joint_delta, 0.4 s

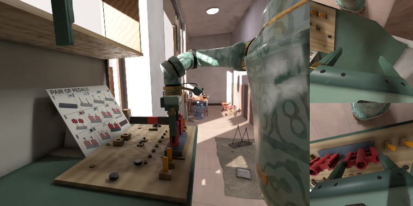R joints 111 49 -108 133 116 -93 110, 375 -184 906, 0 0 -100, -1 100 0, 91. L joints 137 51 -99 101 163 -131 99, 461 268 1141, 0 0 -100, 0 100 0, 110. Torso joints 266. Base. Camera 299 397 1078, 24 -96 -13, -97 -24 -5

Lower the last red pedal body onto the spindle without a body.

R506493501501507498508490 L500500500501500500500500 B500500500
